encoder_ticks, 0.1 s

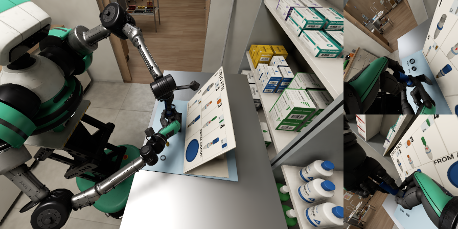R joints 39 31 -46 95 115 -30 17, 502 68 164, -29 95 -7, 96 29 1, 10, tips 15 29 124, 15 64 125, 6 45 63, -10 43 56, -22 42 51. L joints 124 4 -123 73 114 -107 159, 500 74 200, 0 0 -100, 23 -97 0, 22, tips 15 -29 124, 24 -65 125, 6 -65 125, -10 -40 63, -21 -39 57. Torso joints 258. Base. Camera 591 -394 704, -11 63 -77, 99 13 -3
2486,2395,1524,3124,3357,1709,2236,10,15,29,124,15,64,125,6,45,63,-10,43,56,-22,42,51,3459,2091,646,2884,3343,832,3853,22,15,-29,124,24,-65,125,6,-65,125,-10,-40,63,-21,-39,57,258,0,0,2048

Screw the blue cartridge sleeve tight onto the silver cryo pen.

2487,2396,1524,3124,3356,1709,2237,0,15,49,118,19,44,118,6,45,63,-10,42,56,-21,41,51,3504,2137,651,3018,3239,917,3697,7,16,-43,120,23,-57,123,6,-57,123,-10,-40,61,-20,-40,56,257,0,0,2048
